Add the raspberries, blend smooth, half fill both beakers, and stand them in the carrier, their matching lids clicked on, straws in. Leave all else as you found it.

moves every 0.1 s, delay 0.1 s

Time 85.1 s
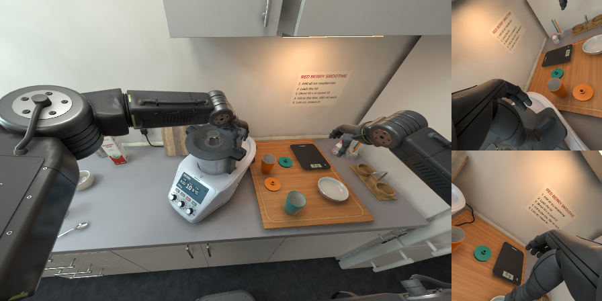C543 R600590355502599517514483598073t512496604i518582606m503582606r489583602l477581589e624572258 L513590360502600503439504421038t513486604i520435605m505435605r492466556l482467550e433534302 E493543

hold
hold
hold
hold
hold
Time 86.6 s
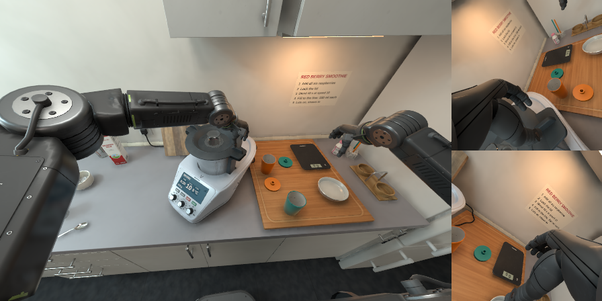C543 R600590355502599517514483598073t512496604i518582606m503582606r489583602l477581589e624572258 L513590360502600503439504421038t513486604i520435605m505435605r492466556l482467550e433534302 E493543

hold
hold
hold
hold
hold
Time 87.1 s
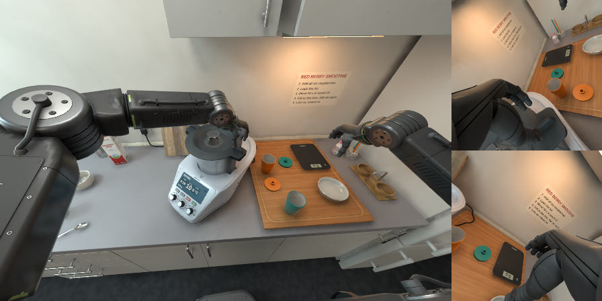C543 R600590355502599517514483598073t512496604i518582606m503582606r489583602l477581589e624572258 L513590360502600503439504421038t513486604i520435605m505435605r492466556l482467550e433534302 E493543

hold
hold
hold
hold
hold
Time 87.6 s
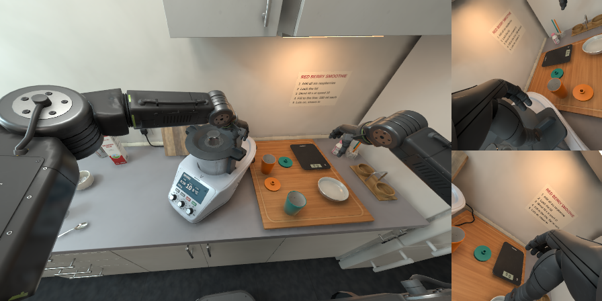C543 R600590355502599517514483598073t512496604i518582606m503582606r489583602l477581589e624572258 L513590360502600503439504421038t513486604i520435605m505435605r492466556l482467550e433534302 E493543

hold
hold
hold
hold
hold
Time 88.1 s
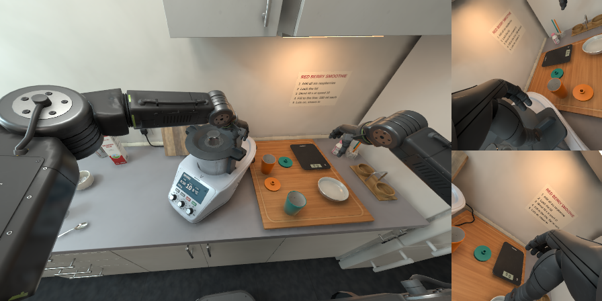C543 R600590355502599517514483598073t512496604i518582606m503582606r489583602l477581589e624572258 L513590360502600503439504421038t513486604i520435605m505435605r492466556l482467550e433534302 E493543

hold
hold
hold
hold
hold
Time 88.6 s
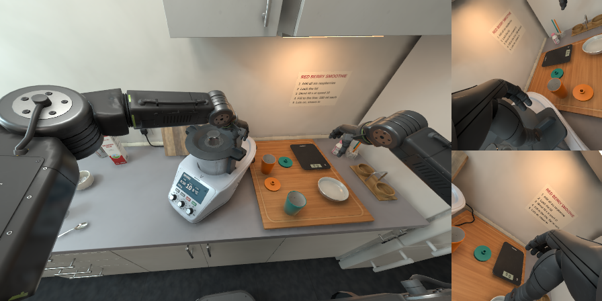C543 R600590355502599517514483598073t512496604i518582606m503582606r489583602l477581589e624572258 L513590360502600503439504421038t513486604i520435605m505435605r492466556l482467550e433534302 E493543

hold
hold
hold
hold
hold
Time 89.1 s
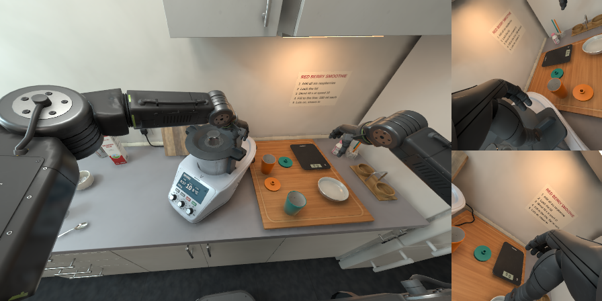C543 R600590355502599517514483598073t512496604i518582606m503582606r489583602l477581589e624572258 L513590360502600503439504421038t513486604i520435605m505435605r492466556l482467550e433534302 E493543

hold
hold
hold
hold
hold
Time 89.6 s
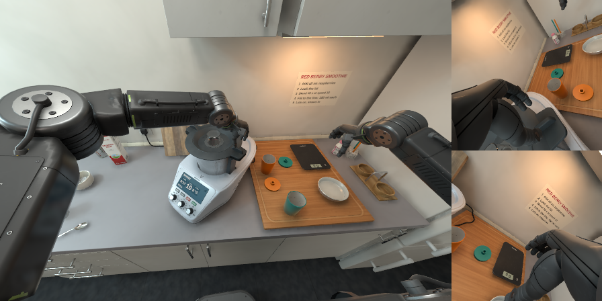C543 R600590355502599517514483598073t512496604i518582606m503582606r489583602l477581589e624572258 L513590360502600503439504421038t513486604i520435605m505435605r492466556l482467550e433534302 E493543

hold
hold
hold
hold
hold
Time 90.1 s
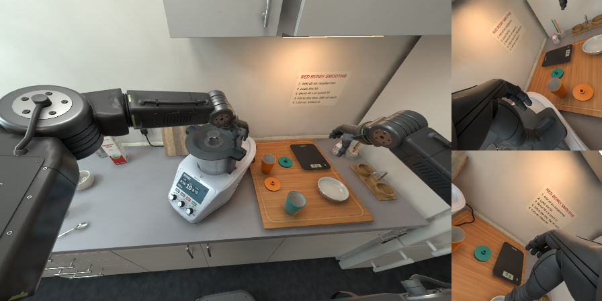C543 R600590355502599517514483598073t512496604i518582606m503582606r489583602l477581589e624572258 L513590360502600503439504421038t513486604i520435605m505435605r492466556l482467550e433534302 E493543

hold
hold
hold
hold
hold
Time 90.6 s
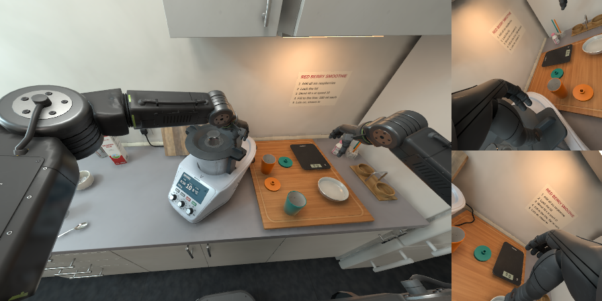C543 R600590355502599517514483598073t512496604i518582606m503582606r489583602l477581589e624572258 L513590360502600503439504421038t513486604i520435605m505435605r492466556l482467550e433534302 E493543

hold
hold
hold
hold
hold
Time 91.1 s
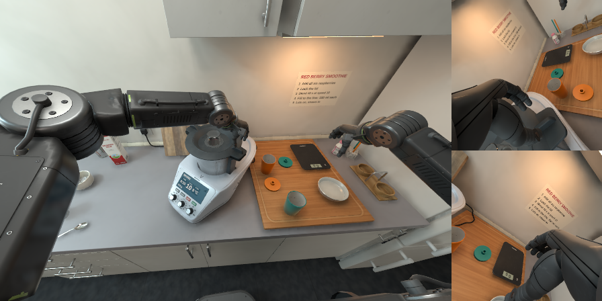C543 R600590355502599517514483598073t512496604i518582606m503582606r489583602l477581589e624572258 L513590360502600503439504421038t513486604i520435605m505435605r492466556l482467550e433534302 E493543

hold
hold
hold
hold
hold
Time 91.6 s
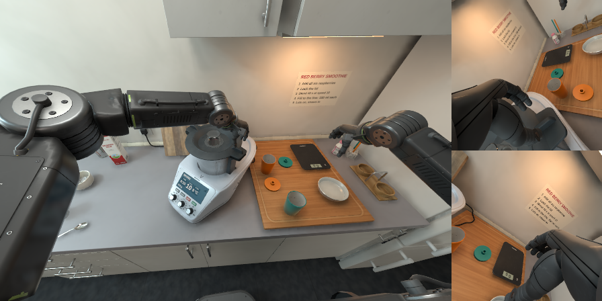C543 R600590355502599517514483598073t512496604i518582606m503582606r489583602l477581589e624572258 L513590360502600503439504421038t513486604i520435605m505435605r492466556l482467550e433534302 E493543

hold
hold
hold
hold
hold
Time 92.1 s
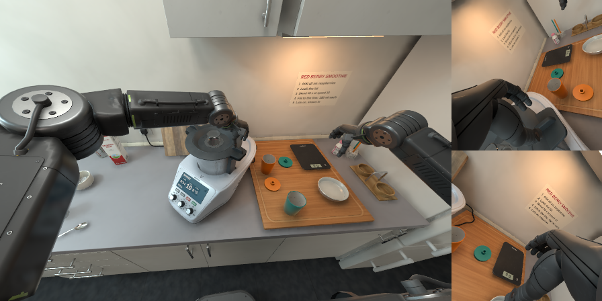C543 R600590355502599517514483598073t512496604i518582606m503582606r489583602l477581589e624572258 L513590360502600503439504421038t513486604i520435605m505435605r492466556l482467550e433534302 E493543

hold
hold
hold
hold
hold
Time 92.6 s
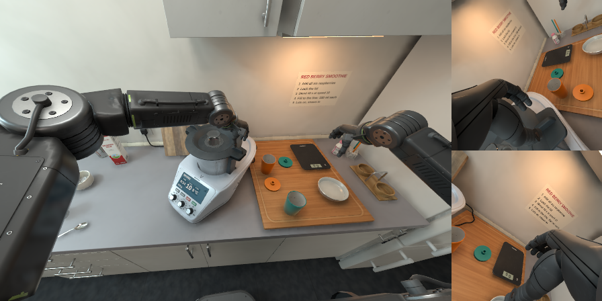C543 R600590355502599517514483598073t512496604i518582606m503582606r489583602l477581589e624572258 L513590360502600503439504421038t513486604i520435605m505435605r492466556l482467550e433534302 E493543

hold
hold
hold
hold
hold
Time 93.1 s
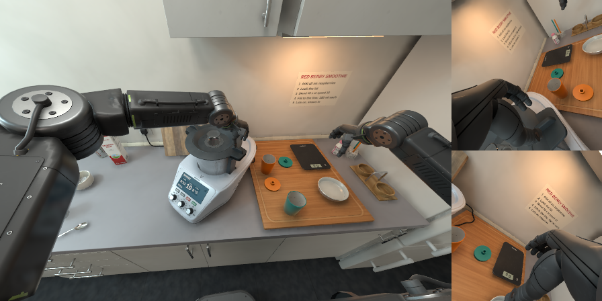C543 R600590355502599517514483598073t512496604i518582606m503582606r489583602l477581589e624572258 L513590360502600503439504421038t513486604i520435605m505435605r492466556l482467550e433534302 E493543

hold
hold
hold
hold
hold
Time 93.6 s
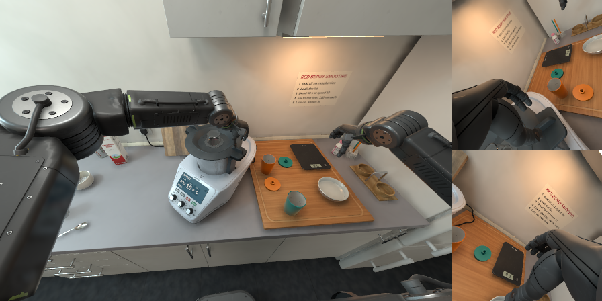C543 R600590355502599517514483598073t512496604i518582606m503582606r489583602l477581589e624572258 L513590360502600503439504421038t513486604i520435605m505435605r492466556l482467550e433534302 E493543

hold
hold
hold
hold
hold
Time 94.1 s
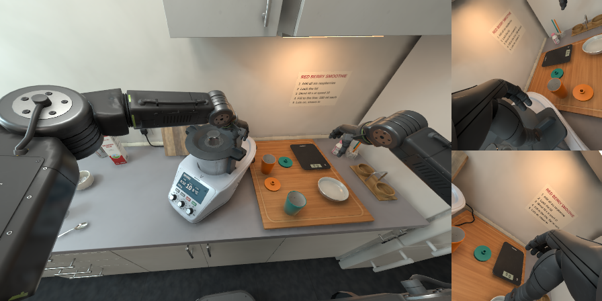C543 R600590355502599517514483598073t512496604i518582606m503582606r489583602l477581589e624572258 L513590360502600503439504421038t513486604i520435605m505435605r492466556l482467550e433534302 E493543

hold
hold
hold
hold
hold
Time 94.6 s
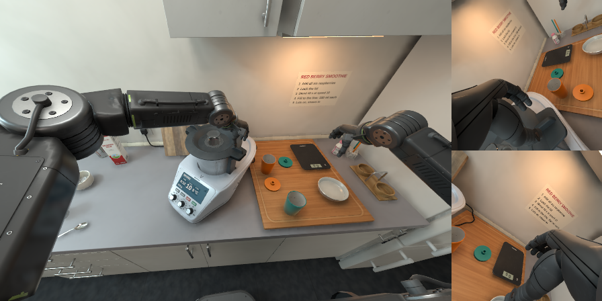C543 R600590355502599517514483598073t512496604i518582606m503582606r489583602l477581589e624572258 L513590360502600503439504421038t513486604i520435605m505435605r492466556l482467550e433534302 E493543

hold
hold
hold
hold
hold
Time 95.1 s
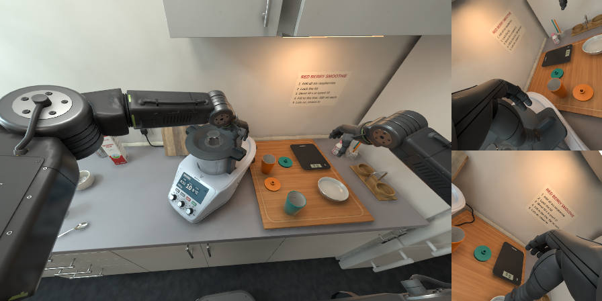C543 R600590355502599517514483598073t512496604i518582606m503582606r489583602l477581589e624572258 L513590360502600503439504421038t513486604i520435605m505435605r492466556l482467550e433534302 E493543

hold
hold
hold
hold
hold
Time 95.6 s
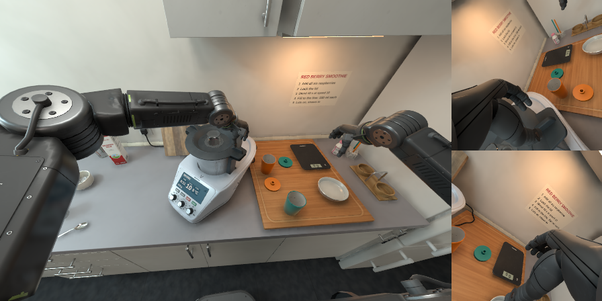C543 R600590355502599517514483598073t512496604i518582606m503582606r489583602l477581589e624572258 L513590360502600503439504421038t513486604i520435605m505435605r492466556l482467550e433534302 E493543

hold
hold
hold
hold
hold
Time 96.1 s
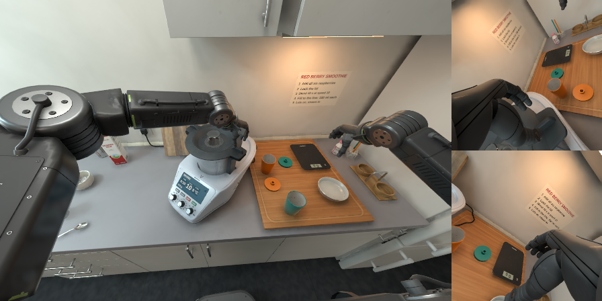C543 R600590355502599517514483598073t512496604i518582606m503582606r489583602l477581589e624572258 L513590360502600503439504421038t513486604i520435605m505435605r492466556l482467550e433534302 E493543

hold
hold
hold
hold
hold
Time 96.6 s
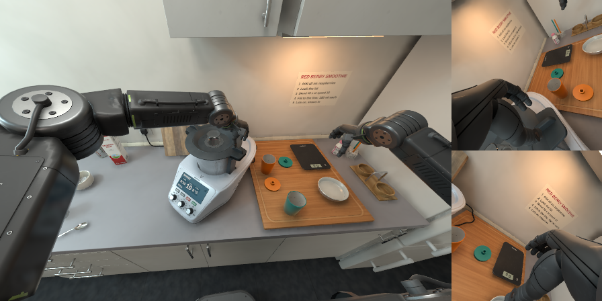C543 R600590355502599517514483598073t512496604i518582606m503582606r489583602l477581589e624572258 L513590360502600503439504421038t513486604i520435605m505435605r492466556l482467550e433534302 E493543

hold
hold
hold
hold
hold
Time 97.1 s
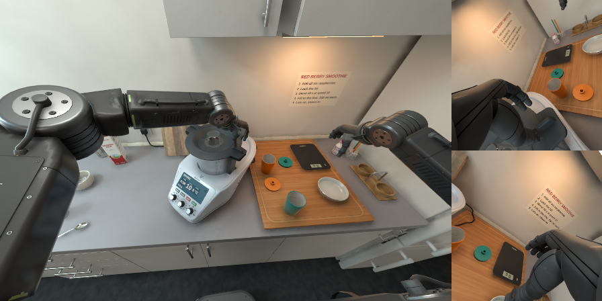C543 R600590355502599517514483598073t512496604i518582606m503582606r489583602l477581589e624572258 L513590360502600503439504421038t513486604i520435605m505435605r492466556l482467550e433534302 E493543

hold
hold
hold
hold
hold
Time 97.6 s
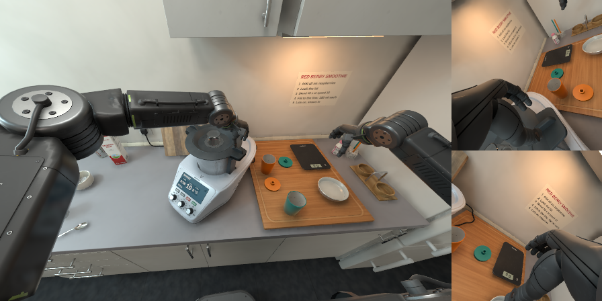C543 R600590355502599517514483598073t512496604i518582606m503582606r489583602l477581589e624572258 L513590360502600503439504421038t513486604i520435605m505435605r492466556l482467550e433534302 E493543

hold
hold
hold
hold
hold
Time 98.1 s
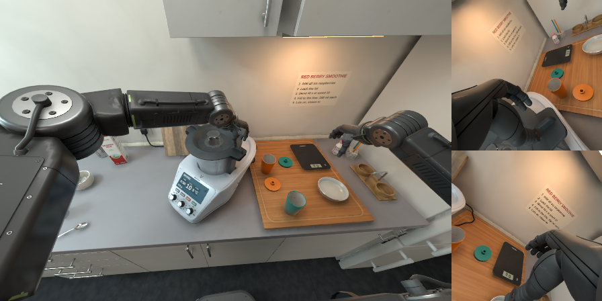C543 R600590355502599517514483598073t512496604i518582606m503582606r489583602l477581589e624572258 L513590360502600503439504421038t513486604i520435605m505435605r492466556l482467550e433534302 E493543

hold
hold
hold
hold
hold
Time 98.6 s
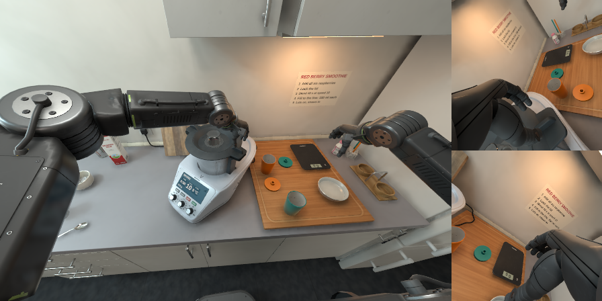C543 R600590355502599517514483598073t512496604i518582606m503582606r489583602l477581589e624572258 L513590360502600503439504421038t513486604i520435605m505435605r492466556l482467550e433534302 E493543

hold
hold
hold
hold
hold
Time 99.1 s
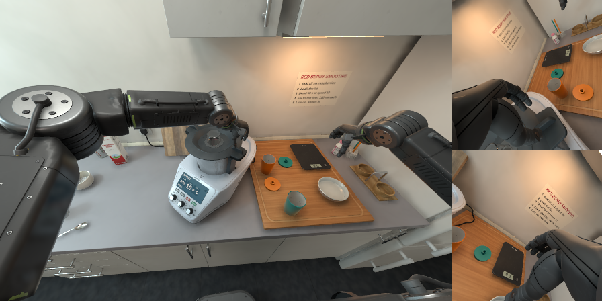C543 R600590355502599517514483598073t512496604i518582606m503582606r489583602l477581589e624572258 L513590360502600503439504421038t513486604i520435605m505435605r492466556l482467550e433534302 E493543

hold
hold
hold
hold
hold
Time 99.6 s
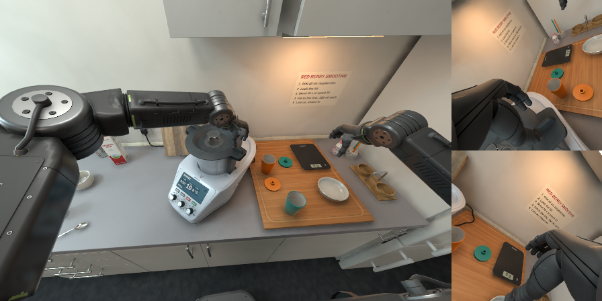C543 R600590355502599517514483598073t512496604i518582606m503582606r489583602l477581589e624572258 L513590360502600503439504421038t513486604i520435605m505435605r492466556l482467550e433534302 E493543

hold
hold
hold
hold
hold
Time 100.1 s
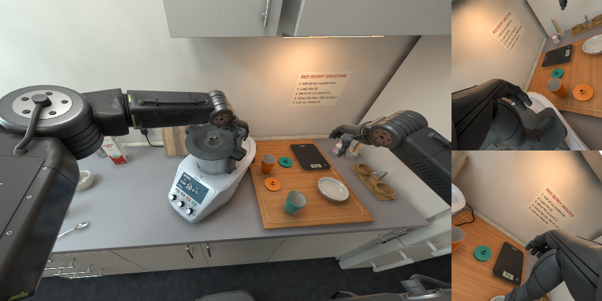C543 R600590355502599517514483598073t512496604i518582606m503582606r489583602l477581589e624572258 L513590360502600503439504421038t513486604i520435605m505435605r492466556l482467550e433534302 E493543

hold
hold
hold
hold
hold
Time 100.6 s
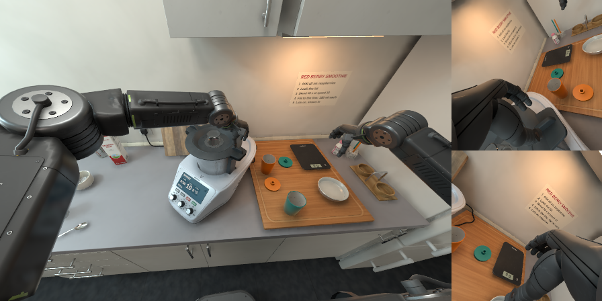C543 R600590355502599517514483598073t512496604i518582606m503582606r489583602l477581589e624572258 L513590360502600503439504421038t513486604i520435605m505435605r492466556l482467550e433534302 E493543

hold
hold
hold
hold
hold
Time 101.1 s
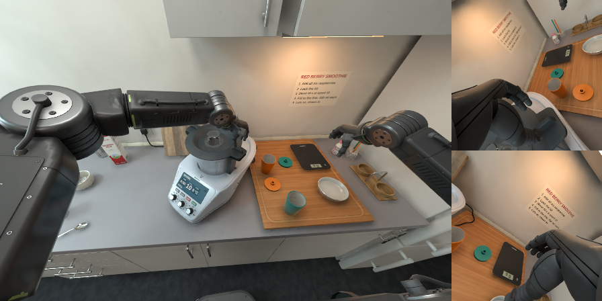C543 R600590355502599517514483598073t512496604i518582606m503582606r489583602l477581589e624572258 L513590360502600503439504421038t513486604i520435605m505435605r492466556l482467550e433534302 E493543

hold
hold
hold
hold
hold
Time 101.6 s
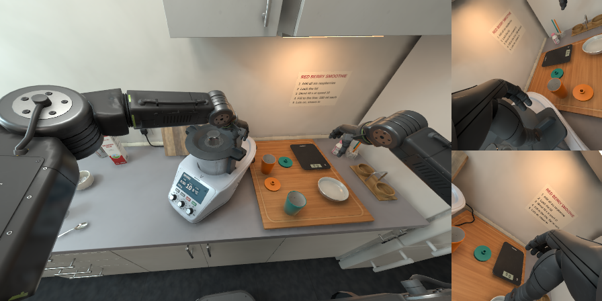C543 R600590355502599517514483598073t512496604i518582606m503582606r489583602l477581589e624572258 L513590360502600503439504421038t513486604i520435605m505435605r492466556l482467550e433534302 E493543

hold
hold
hold
hold
hold
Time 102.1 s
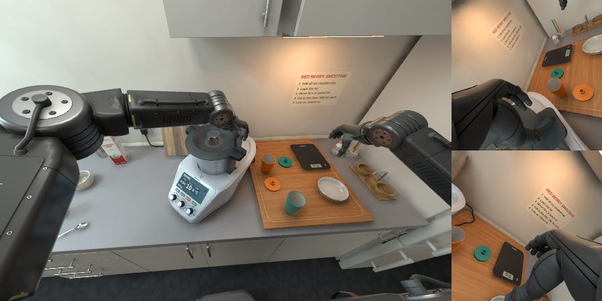C543 R600590355502599517514483598073t512496604i518582606m503582606r489583602l477581589e624572258 L513590360502600503439504421038t513486604i520435605m505435605r492466556l482467550e433534302 E493543

hold
hold
hold
hold
hold
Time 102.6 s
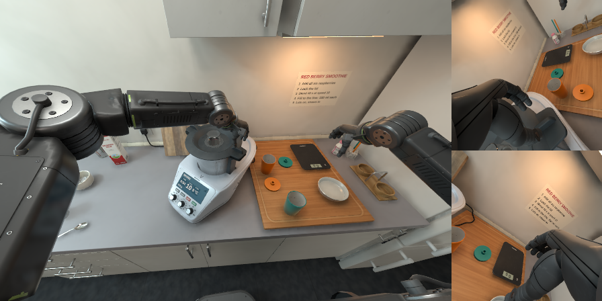C543 R600590355502599517514483598073t512496604i518582606m503582606r489583602l477581589e624572258 L513590360502600503439504421038t513486604i520435605m505435605r492466556l482467550e433534302 E493543

hold
hold
hold
hold
hold
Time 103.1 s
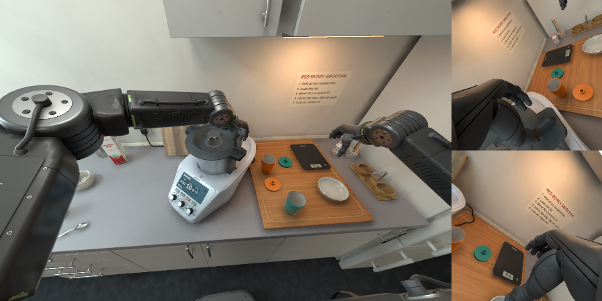C543 R600590355502599517514483598073t512496604i518582606m503582606r489583602l477581589e624572258 L513590360502600503439504421038t513486604i520435605m505435605r492466556l482467550e433534302 E493543

hold
hold
hold
hold
hold
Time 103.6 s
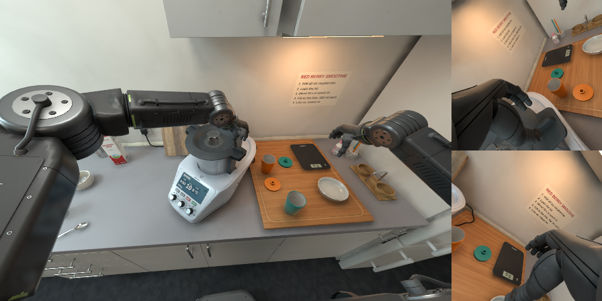C543 R600590355502599517514483598073t512496604i518582606m503582606r489583602l477581589e624572258 L513590360502600503439504421038t513486604i520435605m505435605r492466556l482467550e433534302 E493543

hold
hold
hold
hold
hold
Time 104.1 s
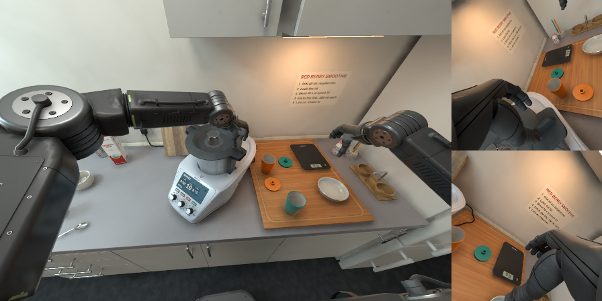C543 R600590355502599517514483598073t512496604i518582606m503582606r489583602l477581589e624572258 L513590360502600503439504421038t513486604i520435605m505435605r492466556l482467550e433534302 E493543

hold
hold
hold
hold
hold
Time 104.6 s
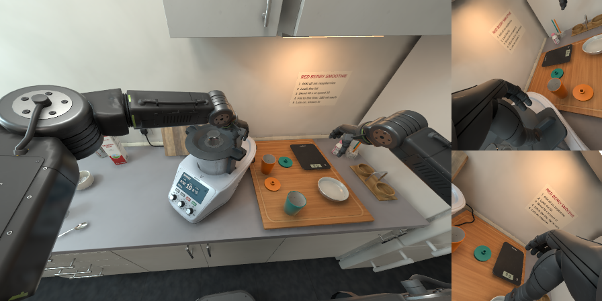C543 R600590355502599517514483598073t512496604i518582606m503582606r489583602l477581589e624572258 L513590360502600503439504421038t513486604i520435605m505435605r492466556l482467550e433534302 E493543

hold
hold
hold
hold
hold
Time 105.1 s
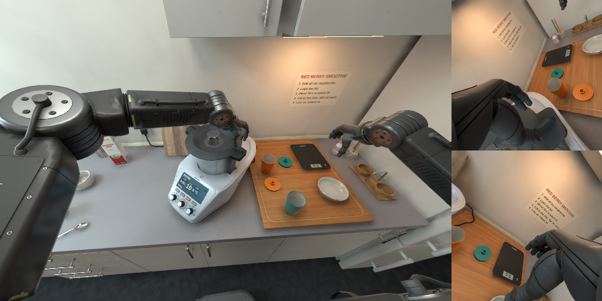C543 R600590355502599517514483598073t512496604i518582606m503582606r489583602l477581589e624572258 L513590360502600503439504421038t513486604i520435605m505435605r492466556l482467550e433534302 E493543

hold
hold
hold
hold
hold
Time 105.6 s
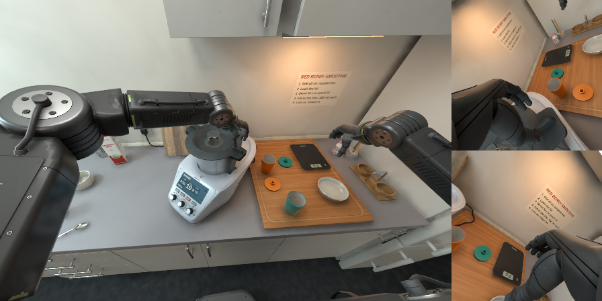C543 R600590355502599517514483598073t512496604i518582606m503582606r489583602l477581589e624572258 L513590360502600503439504421038t513486604i520435605m505435605r492466556l482467550e433534302 E493543

hold
hold
hold
hold
hold
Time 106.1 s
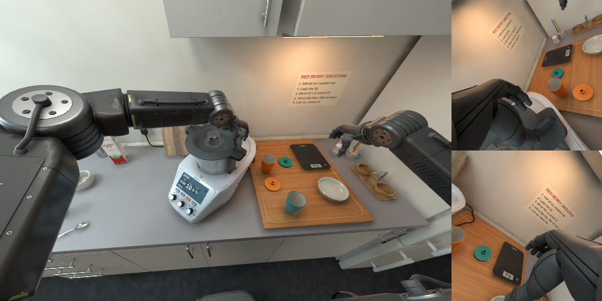C543 R600590355502599517514483598073t512496604i518582606m503582606r489583602l477581589e624572258 L513590360502600503439504421038t513486604i520435605m505435605r492466556l482467550e433534302 E493543

hold
L499504498
L498509498
L498516498
L498520498499500499500
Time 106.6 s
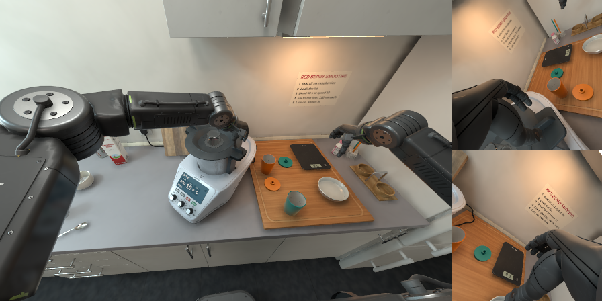C543 R600590355502599517514483598073t512496604i518582606m503582606r489583602l477581589e624572258 L512592360502600503439504421038t513486604i520435605m505435605r492466556l482467550e433534302 E493543

L498518498e503509503
L499514499500499500500
L501507502500496500500
L504503506500492500500
L507500511500486500500
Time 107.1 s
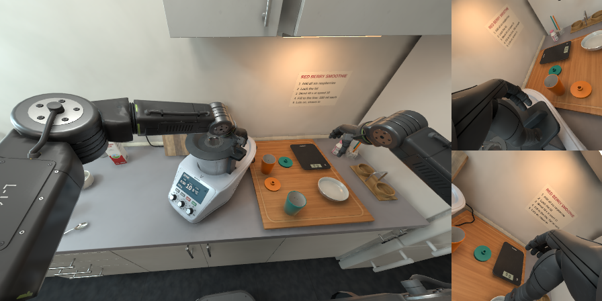C543 R600590355502599517514483598073t512496604i518582606m503582606r489583602l477581589e624572258 L513598360502600502440503420038t513486604i520435605m505435605r492466556l482467550e434537303 E493543

L510499516501482500500
L511499520501479500500
L510499522501478500500
L509499524501477500500e534514503
L508499524501477500500t501492500e534520503
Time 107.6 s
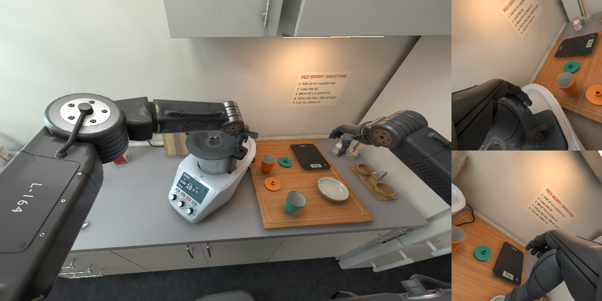C543 R601590355502599517514483597073t512496604i518582606m503582606r489583602l477581589e624572258 L516599368501600503462503408044t512493604i520435605m505435605r492466556l482467550e445538304 E493543

L506500524501478499500t501490500e532523502
L503500522500479500500t502488500e533523500
L501500520500481500500t502488500e531521497
L500500517501484500500t502489499e531518497
L499500513501487500500e527517496
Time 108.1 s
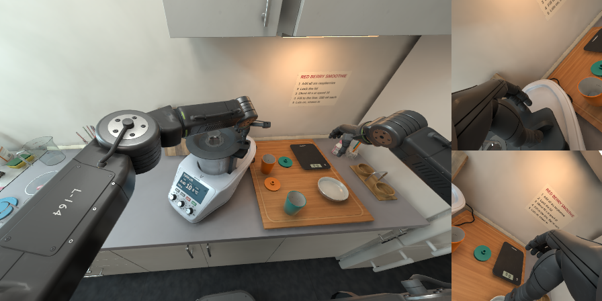C543 R600590355502599517514483598073t512496604i518582606m503582606r489583602l477581589e624572258 L519598377500600502492502400039t513487605i520435605m505435605r492466556l482467550e458546304 E493543

L499499508501491500500
L498496501500497500500t500499500
L498490494501502500500t499503501i500499500m500498500
L496480491501504500500t499510501i500493500m500493500
L492473491501502500500t499517500i500488500m500488500
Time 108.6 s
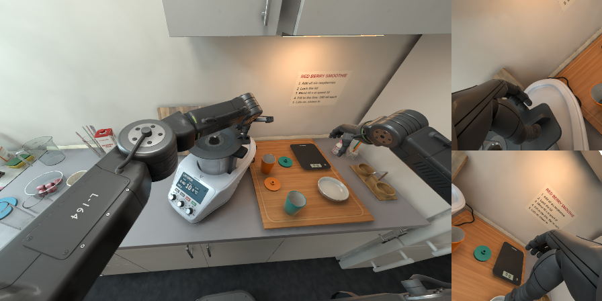C543 R600590355502599517514483598073t512496604i518582606m503582606r489583602l477581589e624572258 L519597381500600503503503400033t514481604i520435605m505435605r492466556l482467550e463549303 E493543

L484475493501495500500t499517500i500487500m500487500
L476484496501488500500
L470492498501482500500
L467496499501479501500
L466498499501478501500
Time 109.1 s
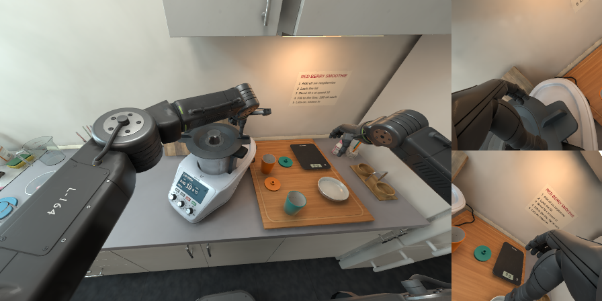C543 R600590355502599517514483598073t512496604i518582606m503582606r489583602l477581589e624572258 L512589379500600505512505401067t512500605i520421605m505420605r492466556l482467550e456544304 E493543

L465499499501477501500
L465499499501477501500
L465499499501477501500e497494499
L465499499501477501500e500487497
L466499499502478501500e503481496
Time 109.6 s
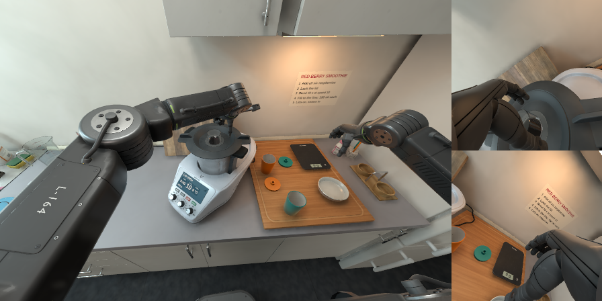C543 R600590355502599517514483598073t512496604i518582606m503582606r489583602l477581589e624572258 L498589380497600506544506410068t512501605i520421605m505420605r492466556l482467550e452542304 E493543

L471498499502481501500e506483496
L477497499501486501500e506488497
L486498499500491500500e507494498
L492499498500496500500e503498499
hold
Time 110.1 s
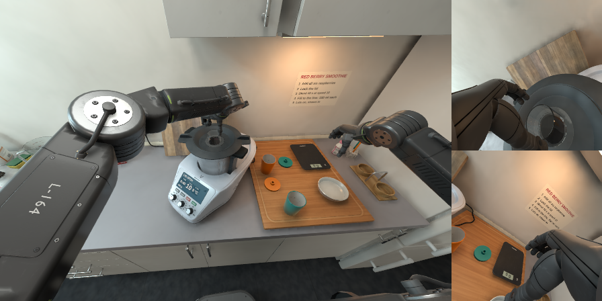C543 R600590355502599517514483598073t512496604i518582606m503582606r489583602l477581589e624572258 L487589380495600506565508424068t512501605i520421605m505420605r492466556l482467550e453536303 E493543

L498499498
hold
hold
L500506499
L501514499
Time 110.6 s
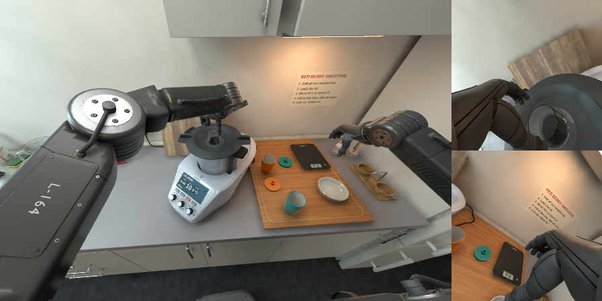C543 R600590355502599517514483598073t512496604i518582606m503582606r489583602l477581589e624572258 L487589380494600506566508425068t512501605i520421605m505420605r492466556l482467550e453536303 E493543

L502521499e504520504
L501523499t500498500i500502500m500503500e503522504
L500519499t500496500i500504500m500505500
L499512498i500504500m500505500
L499505498t500496500i500504500m500505500
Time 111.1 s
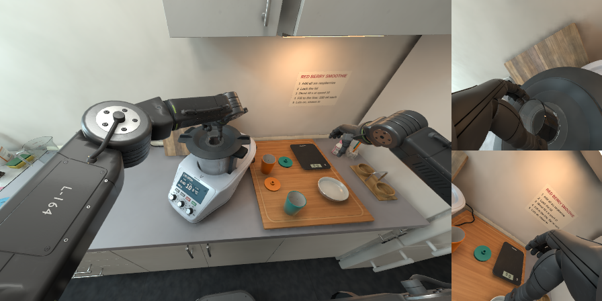C543 R600590355502599517514483598073t512496604i518582606m503582606r489583602l477581589e624572258 L487597380494600506566508425064t512499605i520422605m505423605r492466556l482467550e453542304 E493543

Lt500497500i500505500m500505500
L499500498t500496500m500505500
Lt500501500i500500499m500500499
Lt501487500i500506500m500506499r500500499l500500499
Lt502472497i499513500m500513498r500500497l501500498
